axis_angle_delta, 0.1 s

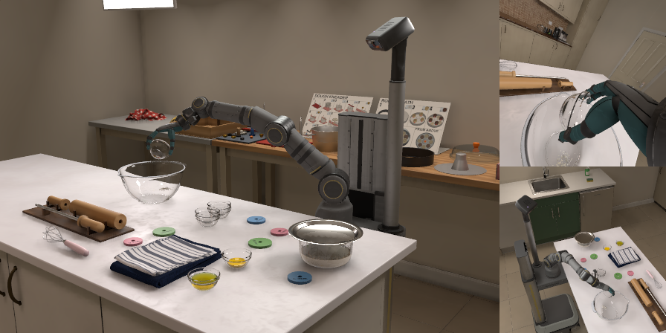R 357 -547 198, 42 0 -91, 53 -81 24, 71, tips 16 -2 105, 19 80 105, 2 82 105. Base. Camera 1662 970 614, -74 -62 -24, -64 77 -2

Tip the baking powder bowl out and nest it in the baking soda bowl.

position: 1.1 2.8 0.8; rotation: -0.46 0.83 0.32 12.6; gripper: 5.6; thumb: -0.1 1.6 0.1; index: -0.1 -0.9 0.1; middle: 0.1 -1.0 0.0
base: 0.0 0.0 0.0
